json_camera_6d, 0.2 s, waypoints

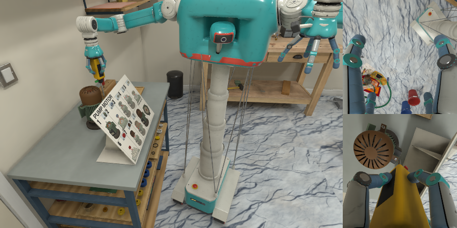R -366 -217 1000, 2 83 56, 82 31 -49, 35, tips 0 -25 122, 24 0 122, 0 24 122, -24 0 122. L 415 -161 611, 3 83 56, -89 -24 40, 126, tips 0 73 123, 73 0 123, 0 -73 123, -73 0 123. Base. Camera 1528, -3 -83 -56
{"right": {"position": [-0.366, -0.217, 1.000], "rotation": [0.578, -0.469, 0.668, 0.816, 0.308, -0.490], "gripper": 0.035, "thumb": [0.000, -0.025, 0.122], "index": [0.024, 0.000, 0.122], "middle": [0.000, 0.024, 0.122], "ring": [-0.024, 0.000, 0.122]}, "left": {"position": [0.415, -0.161, 0.611], "rotation": [-0.461, 0.510, -0.726, -0.887, -0.238, 0.396], "gripper": 0.126, "thumb": [0.000, 0.073, 0.123], "index": [0.073, 0.000, 0.123], "middle": [0.000, -0.073, 0.123], "ring": [-0.073, 0.000, 0.123]}, "base": [0.000, 0.000, 0.000]}

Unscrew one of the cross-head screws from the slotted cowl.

{"right": {"position": [-0.370, -0.207, 0.991], "rotation": [0.549, -0.472, 0.689, 0.835, 0.289, -0.467], "gripper": 0.021, "thumb": [0.000, -0.001, 0.108], "index": [-0.010, 0.000, 0.099], "middle": [0.000, -0.010, 0.100], "ring": [0.010, 0.000, 0.099]}, "left": {"position": [0.415, -0.161, 0.612], "rotation": [-0.461, 0.511, -0.725, -0.887, -0.238, 0.396], "gripper": 0.126, "thumb": [0.000, 0.073, 0.123], "index": [0.073, 0.000, 0.123], "middle": [0.000, -0.073, 0.123], "ring": [-0.073, 0.000, 0.123]}, "base": [0.000, 0.000, 0.000]}
